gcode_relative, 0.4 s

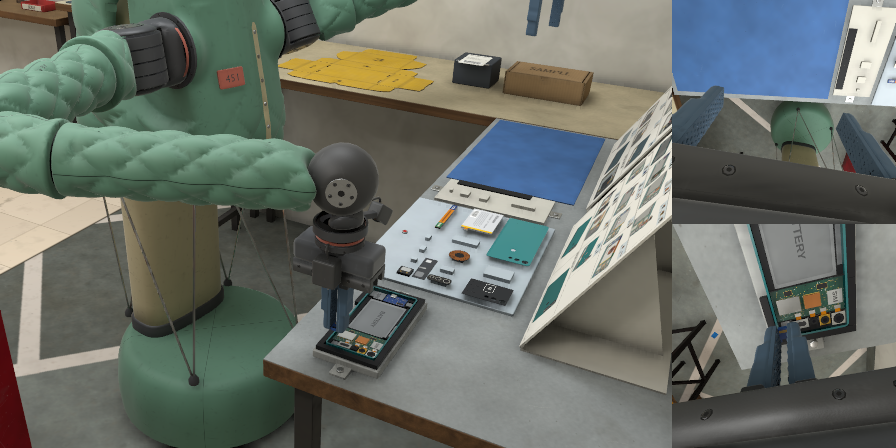R 764 -472 51, -1 0 -100, 99 17 0, 8. L 694 314 317, 0 0 -100, 0 -100 0, 110. Camera 1212 -1103 600, -52 72 -46, 80 60 3

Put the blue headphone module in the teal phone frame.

T1 G91 G1 X1.1 Y-6.0 Z-13.7 A0.0 B0.0 C0.0 S8.0
T2 G91 G1 X0.0 Y-0.2 Z0.0
